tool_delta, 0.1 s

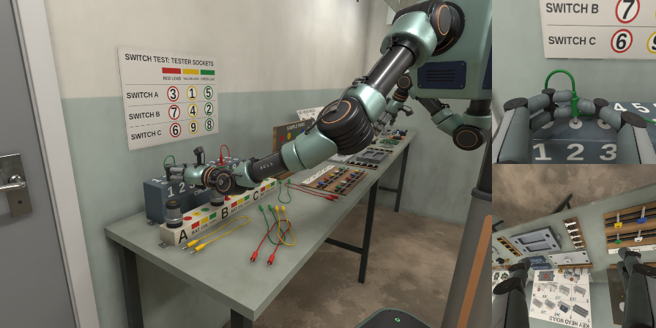R 650 196 1330, -11 89 43, -78 19 -60, 126, tips 0 -75 146, 12 74 147, -12 74 147. L -225 257 850, -81 1 59, 59 4 81, 5, tips 0 12 129, 12 -10 131, -12 -9 130. Base. Camera 420, 0 28 96, 100 -1 0

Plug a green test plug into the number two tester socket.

R500500500500500500500 L497500500500500500495t500492496i500507497m500507496 B500500500
